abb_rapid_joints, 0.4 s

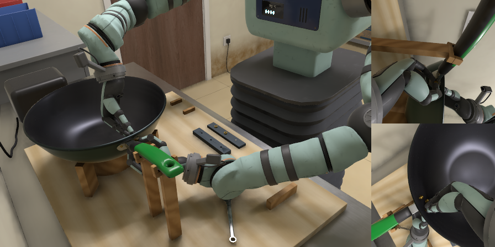R joints 72 37 -56 77 107 -83 153, 576 -21 1017, 1 88 -47, 26 -45 -85, 0, tips 10 37 105, 18 40 105, 3 41 107. L joints 50 29 -68 69 -111 -41 -29, 576 -2 1006, 14 -73 66, -86 24 44, 0, tips 15 -29 91, 16 -47 91, 5 -37 53. Torso joints 301. Base. Camera 831 484 1397, -52 -65 -56, -75 66 -7
T_ROB_R: MoveAbsJ [71.6,36.6,-55.8,76.6,107.2,-83.0,152.8], vmax, fine, tool0;
T_ROB_R: g_MoveTo 0.0;
T_ROB_R: Set_thumb [10.3,37.3,105.1];
T_ROB_R: Set_index [18.1,39.7,104.7];
T_ROB_R: Set_middle [2.8,41.4,106.5];
T_ROB_L: MoveAbsJ [49.7,29.1,-68.2,69.0,-110.8,-41.4,-28.8], vmax, fine, tool0;
T_ROB_L: g_MoveTo 0.2;
T_ROB_L: Set_thumb [14.5,-29.3,90.8];
T_ROB_L: Set_index [15.5,-46.6,91.4];
T_ROB_L: Set_middle [5.5,-37.4,53.1];
Set_torso [300.7];
Set_base [0.0,0.0,0.0];

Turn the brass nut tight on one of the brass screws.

T_ROB_R: MoveAbsJ [71.6,36.5,-55.8,76.4,107.2,-83.0,152.8], vmax, fine, tool0;
T_ROB_R: Set_thumb [12.5,37.3,104.1];
T_ROB_R: Set_index [18.1,41.7,105.7];
T_ROB_R: Set_middle [3.8,41.4,105.5];
T_ROB_L: MoveAbsJ [54.7,37.2,-73.5,80.3,-105.5,-25.2,-13.3], vmax, fine, tool0;
T_ROB_L: g_MoveTo 6.5;
T_ROB_L: Set_thumb [14.4,-24.8,90.8];
T_ROB_L: Set_index [14.5,-51.8,91.4];
T_ROB_L: Set_middle [5.4,-37.5,53.0];
